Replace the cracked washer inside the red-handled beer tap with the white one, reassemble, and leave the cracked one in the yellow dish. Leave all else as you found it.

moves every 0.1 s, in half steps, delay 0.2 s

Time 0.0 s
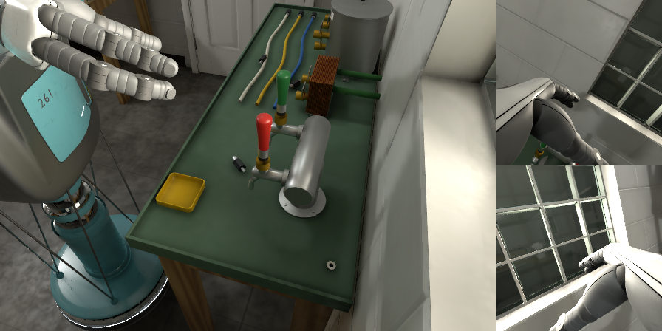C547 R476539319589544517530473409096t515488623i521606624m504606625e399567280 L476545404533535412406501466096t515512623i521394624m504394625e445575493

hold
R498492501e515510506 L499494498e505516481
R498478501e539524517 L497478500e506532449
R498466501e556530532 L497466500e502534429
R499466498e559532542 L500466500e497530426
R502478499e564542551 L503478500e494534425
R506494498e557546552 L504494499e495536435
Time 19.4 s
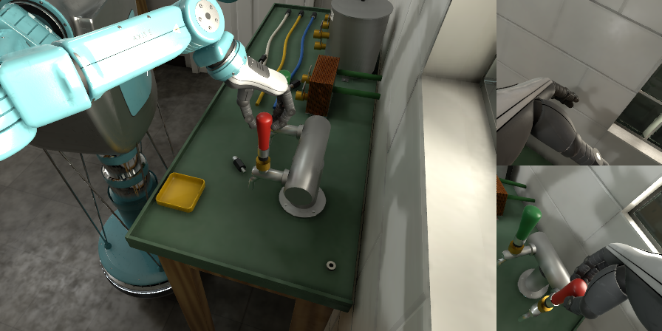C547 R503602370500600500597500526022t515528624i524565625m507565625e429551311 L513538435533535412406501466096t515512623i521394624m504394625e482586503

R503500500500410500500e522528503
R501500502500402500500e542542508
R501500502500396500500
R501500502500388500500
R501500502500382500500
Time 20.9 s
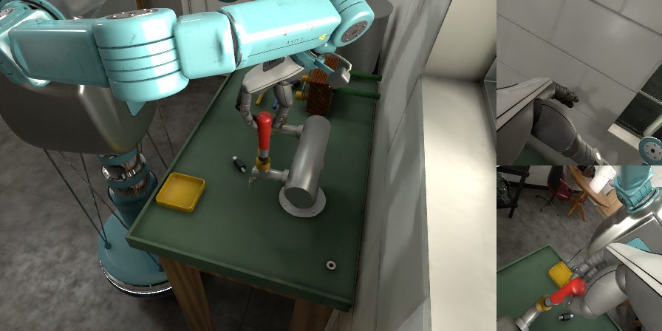C547 R504602371500600501400500502022t517528624i524565625m507565624e467548343 L513538435533535412406501465096t515512623i521394624m504394625e482586503

R500498500498496501500t499511498i499494499m499495499
Rt499512497m499494499
Rt499511497m500495498
Rt499509498i499495499m500496499
R498500501499502498500t500503499i500498499m500498499
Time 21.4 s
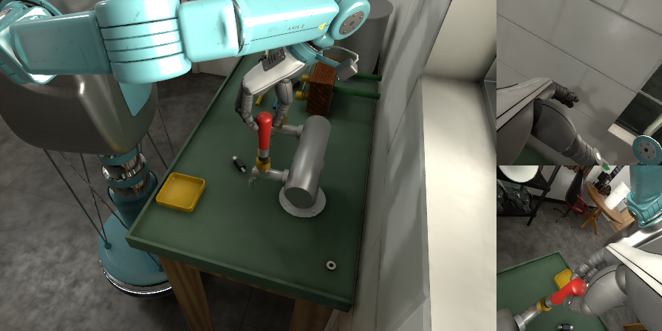C547 R504601370500600500400500493022t516528624i524566626m506565625e467547344 L513538435533535412406501465096t515512623i521394624m504394625e482586503

R498500501499506498500t500499500i500501500m500501500
R500500500500514500500t500499500
R500500500500526500500t500499500i500502500m500502500e499498496
R500500500500560500500t500498500i500503500m500503500
R500500500500596500500t500497500i500504500m500503500e472504456
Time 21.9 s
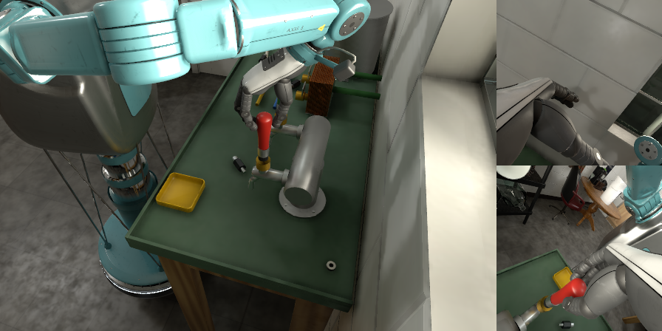C547 R503601371500600500400500504026t516526624i524567626m506567625e467547343 L513538435533535412406501465096t515512623i521394624m504394625e482586503

R500502497500614500500
R499500498502618499500
R500498500502620499500m500501500
R500498500502620499500t499500500
R499500498500620500500i500499500
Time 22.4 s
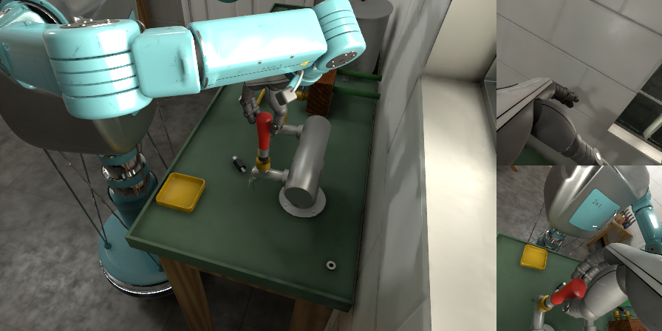C547 R504601370500600499460501592032t516523624i524571626m506570625e454549326 L513538435533535412406501466096t515512623i521394624m504394625e482586503

R497500500503618500500
R498500501502610499500
R500500500502600499500
R501500502502592499500
R498500501502586499500
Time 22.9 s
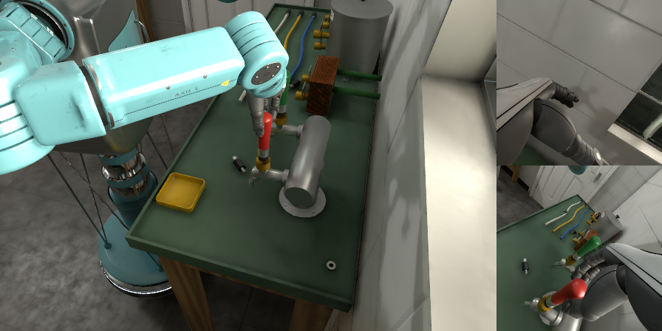C547 R503602370500600499550501587032t515523624i524570626m506570625e433551312 L513538435533535412406501466096t515512623i521394624m504394625e482586503

R498498501500584500500e482498494
R500498500500584500500e502508499
R502500499500588500500e522516505
R503500500502594499500e538508513
R503500500502604499500
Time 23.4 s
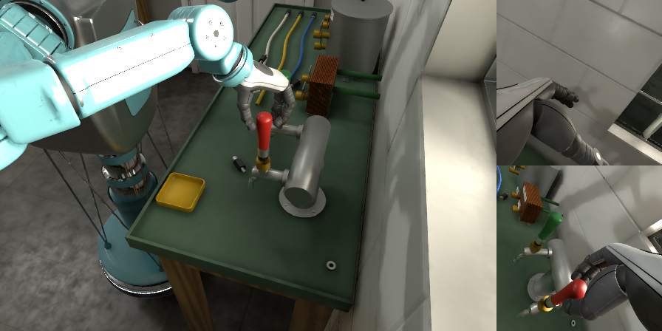C547 R503601370499600499597501525032t515523624i524570626m506570625e430552311 L513538435533535412406501465096t515512623i521394624m504394625e482586503

R501500502500614500500
R501500502500618500500e587446571
R503500500500620500500
R502498499498620501500e578458586
R500500500498620501500e567456590
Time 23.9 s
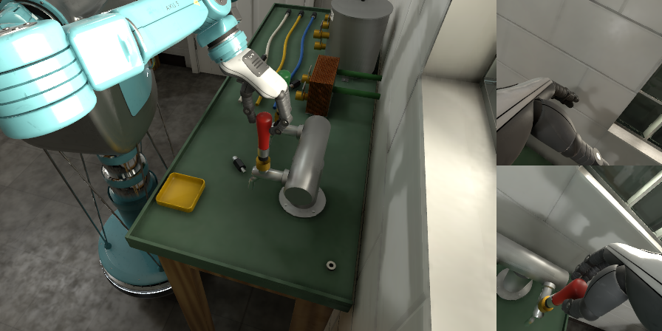C547 R504601371500600501571501430032t515523624i524570626m506570625e449543325 L513538435533535412406501465096t515512623i521394624m504394625e482586503

R500500500498620501500e551454590
R498500501498616501500e538460583
R500498500499588498500
R500498500499556498500e515496529
R499502498500526500500
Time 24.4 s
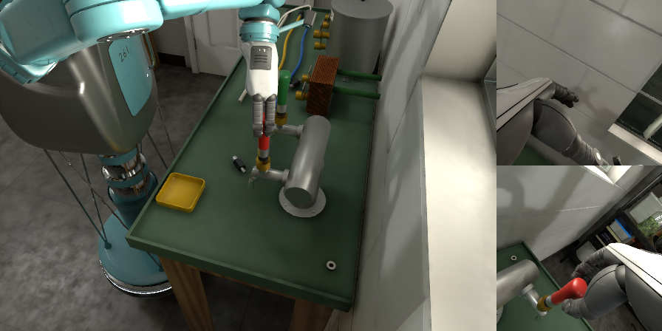C547 R504601371500600500477500403032t515523624i524570626m506570625e462534346 L513538435533535412406501465096t515512623i521394624m504394625e482586503

R500500500500508500500
hold
hold
R502500499500498500500t500503500i500497500m500498500
Rt500505500i500494500m500495500
R500500500500496500500t500505500i500494500
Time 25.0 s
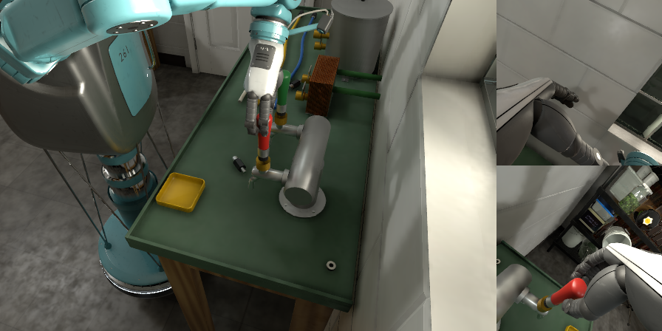C547 R503601371500600500465500406032t515523624i524570626m506570625e463534347 L513538435533535412406501465096t515512623i521394624m504394625e482586503

R500500500500494500500t500505500i500494500m500495500
R500500500500486500500t500501500i500498500m500499500
R500500500500470500500t500507498i499495498m500497498
R500500500500434500500t501514496i499493497m500494497
R500500500500402500500t501518495i498491497m500493497e461488454
